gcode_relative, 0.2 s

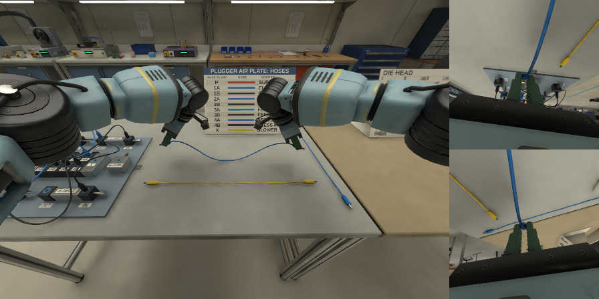R 617 -260 99, -1 -57 -82, 100 -8 4, 12. L 643 202 98, 1 57 -82, -99 10 6, 12. Base. Head -1 41. Camera 213 -1 426, 76 -1 -65, -1 -100 0

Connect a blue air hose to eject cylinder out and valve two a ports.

T1 G91 G1 X-10.9 Y25.3 Z25.7 A7.6 B-1.3 C-1.3 S0.0
T2 G91 G1 X-0.1 Y-7.4 Z26.6 A-7.4 B1.4 C-1.9 S0.0
